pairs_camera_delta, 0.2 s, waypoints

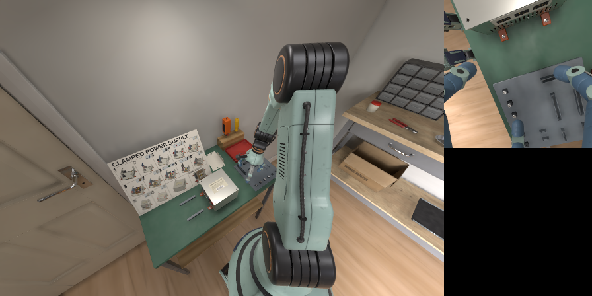R 143 123 783, -15 75 64, 25 -60 76, 104, tips 0 -64 147, 49 29 147, -51 29 147. Base. Camera 769, 0 -68 -73

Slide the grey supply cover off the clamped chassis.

position x=-38 y=+4 z=-11 rotation rx=-4.5 ry=+8.5 rz=+11.2 grip=-6 thumb thumb_x=+0 thumb_y=+5 thumb_z=+0 index index_x=-3 index_y=-2 index_z=+0 middle middle_x=+4 middle_y=-2 middle_z=+0 | base forward=+0 left=+0 turn_left=+0.0
